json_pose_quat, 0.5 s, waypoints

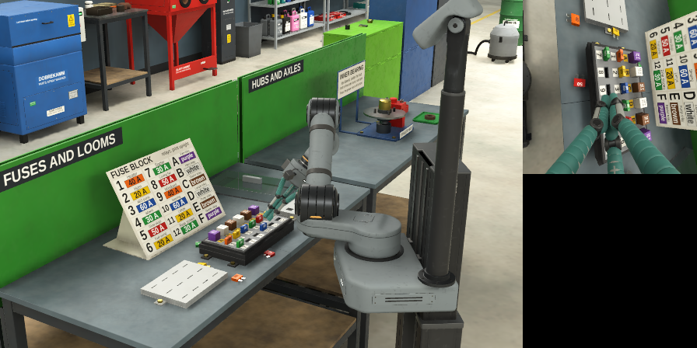R 314 -437 929, 60 8 -79, 78 13 61, 2. Base. Camera 426 1730 1875, -4 -94 -35, -100 4 0
{"arm": {"position": [0.314, -0.437, 0.929], "rotation": [0.214, 0.615, 0.720, 0.238], "gripper": 0.002}, "base": [0.000, 0.000, 0.000]}

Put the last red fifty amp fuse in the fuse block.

{"arm": {"position": [0.317, -0.401, 0.915], "rotation": [0.103, 0.275, 0.955, 0.049], "gripper": 0.000}, "base": [0.000, -0.001, 0.000]}
